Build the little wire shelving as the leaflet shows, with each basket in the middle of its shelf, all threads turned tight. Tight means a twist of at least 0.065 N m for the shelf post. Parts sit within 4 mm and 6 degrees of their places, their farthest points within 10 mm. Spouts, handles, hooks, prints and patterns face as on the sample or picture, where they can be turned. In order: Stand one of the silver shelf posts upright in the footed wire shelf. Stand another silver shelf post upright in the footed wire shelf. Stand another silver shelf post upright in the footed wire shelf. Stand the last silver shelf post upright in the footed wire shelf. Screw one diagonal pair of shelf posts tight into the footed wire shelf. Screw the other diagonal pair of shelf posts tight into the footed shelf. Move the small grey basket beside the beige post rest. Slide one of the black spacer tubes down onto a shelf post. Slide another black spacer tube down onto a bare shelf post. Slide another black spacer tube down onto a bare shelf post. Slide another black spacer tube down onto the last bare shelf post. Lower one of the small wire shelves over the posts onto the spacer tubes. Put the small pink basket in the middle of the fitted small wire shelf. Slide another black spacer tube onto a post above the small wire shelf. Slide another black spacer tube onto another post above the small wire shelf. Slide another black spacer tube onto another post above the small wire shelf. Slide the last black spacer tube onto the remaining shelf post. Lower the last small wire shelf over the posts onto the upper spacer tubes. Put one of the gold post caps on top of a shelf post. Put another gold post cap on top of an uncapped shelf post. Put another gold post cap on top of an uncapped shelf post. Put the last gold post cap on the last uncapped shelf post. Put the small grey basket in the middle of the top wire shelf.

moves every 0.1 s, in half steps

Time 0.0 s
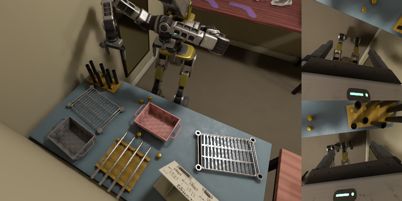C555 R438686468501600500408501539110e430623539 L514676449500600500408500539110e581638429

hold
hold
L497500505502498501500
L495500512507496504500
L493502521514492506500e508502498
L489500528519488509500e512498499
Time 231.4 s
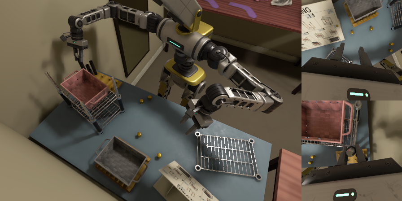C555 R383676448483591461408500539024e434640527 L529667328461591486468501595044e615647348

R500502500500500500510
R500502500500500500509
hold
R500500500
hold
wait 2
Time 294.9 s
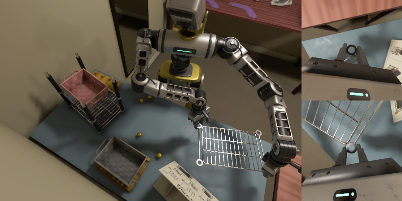C555 R558713353515597479419500442030e480650382 L629713290515597479419500441030e637664372

R448416492498498501500 L453414495498500499500
R441420490 L446420493497500497500
R435422491500498500500 L442422494498498499500
R433424490500496500500 L438426495
R431428491e444462522 L438428495
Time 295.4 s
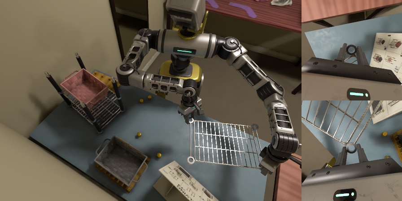C555 R543693351515597479420500440030e464640385 L615693289515597479420500440030e630657365

R431428491e443462527 L436428493498498499500
R431428491500498500500 L436428493
R431428491500498500500 L436428493
R431428491500498500500 L436428493498500499500
R431426491 L436428493498500499500
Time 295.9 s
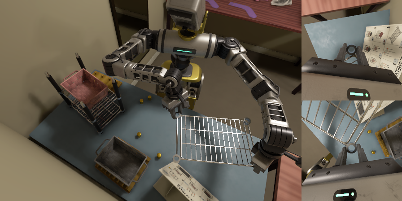C555 R522672347516597480421500438030e451631392 L595672287516597480422500438030e615646359

R433426492500498500500 L438426493498500499500
R440428494 L444426493
R449432496 L450432493
R462448496e488478516 L465448493
R474464497e493480512 L478466496
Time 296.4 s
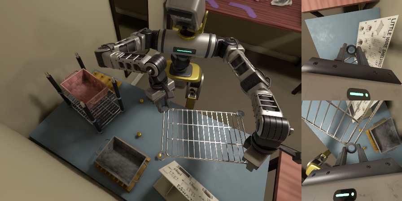C555 R507654345516597480422500438030e444625398 L581654286516597480422500437030e597631357

R487482499 L491482496
hold
hold
hold
B498500499
B490500497
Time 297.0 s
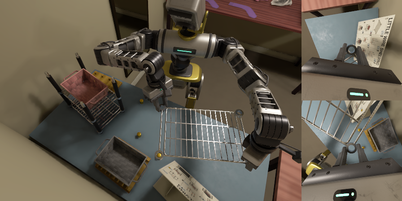C555 R505652345516597479422500438030e444624399 L579652286516597480422500437030e594629358

B480500493
B469500490
R500494506 B459501487
B451501484
B445501481
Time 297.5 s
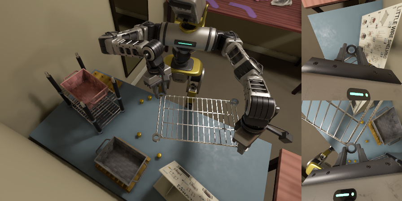C555 R505652365515597479419500441030e446624422 L576652302515597479419500441030e594629374

B440501479
L500498500 B437501478
B435501478
B435501478
B436501479
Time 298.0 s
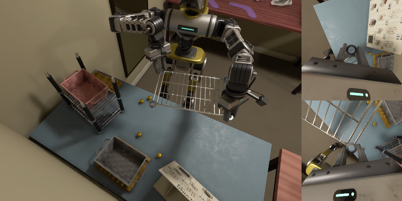C555 R507652403513597478414500448030e453624464 L572652334513597478415500448030e596629404

L501498498497502497500 B440501480
B445501482
B452501484
B461501486
B470501489
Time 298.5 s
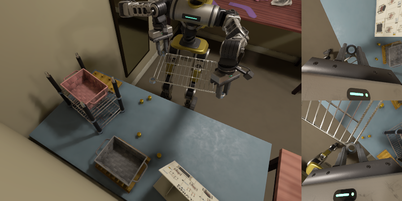C555 R511652434512597477411500454030e461624498 L572652361512597477411500454030e600629429

B479500493
B490500497
B501500496
B511500487
B520499475
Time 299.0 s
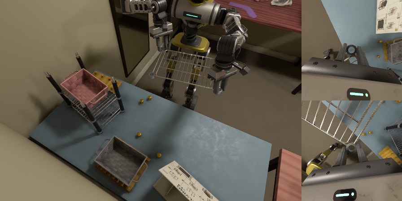C555 R510652439511597476410500457030e462624505 L569652364511597477410500456030e599629431

R494498502 B530499463
L496498499 B538498452
B545498443
L497498497 B551497435
R497498503 B556497430
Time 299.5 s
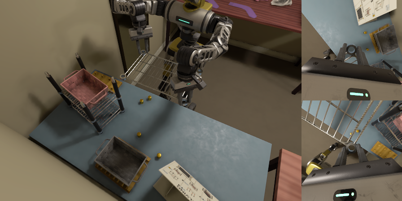C555 R480652434506597475403500475030e446624508 L523652349506597475403500475030e566629410

L496498499 B558496427
B559496426
B558496426
B556496429
B552496435
